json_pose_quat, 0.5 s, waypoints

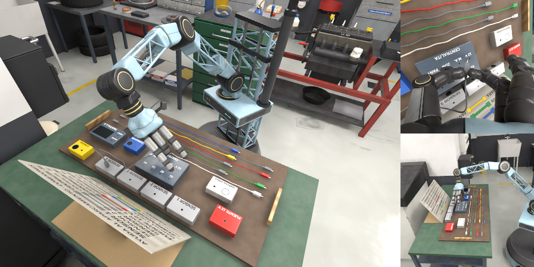R 721 398 119, -30 38 -87, -2 91 41, 4, tips 0 -16 159, 30 94 176, 0 11 161, -30 94 177. Base. Camera 933 887 704, -44 -58 -68, -82 56 5
{"arm": {"position": [0.721, 0.398, 0.119], "rotation": [0.149, 0.040, -0.967, -0.204], "gripper": 0.004, "thumb": [0.000, -0.016, 0.159], "index": [0.030, 0.094, 0.176], "middle": [0.000, 0.011, 0.161], "ring": [-0.030, 0.094, 0.177]}, "base": [0.000, 0.000, 0.000]}

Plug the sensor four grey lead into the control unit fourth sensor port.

{"arm": {"position": [0.689, 0.423, 0.084], "rotation": [0.361, -0.100, -0.919, -0.120], "gripper": 0.000, "thumb": [0.000, 0.000, 0.148], "middle": [0.000, -0.013, 0.143]}}
